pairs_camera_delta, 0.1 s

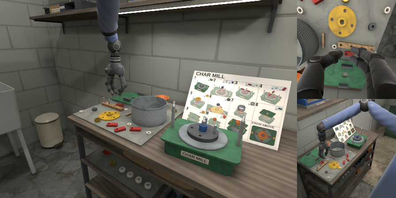R -191 -43 996, -2 94 35, -86 -19 47, 20, tips 0 -22 176, 15 21 178, -15 20 178. Base. Camera 433, 1 -94 -35

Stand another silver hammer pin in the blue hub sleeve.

position x=-42 y=-1 z=+36 rotation rx=+0.1 ry=-5.8 rz=-0.9 grip=+1 thumb thumb_x=+0 thumb_y=+0 thumb_z=+0 index index_x=+0 index_y=+0 index_z=+0 middle middle_x=+0 middle_y=+0 middle_z=+0 | base forward=+0 left=+0 turn_left=+0.0
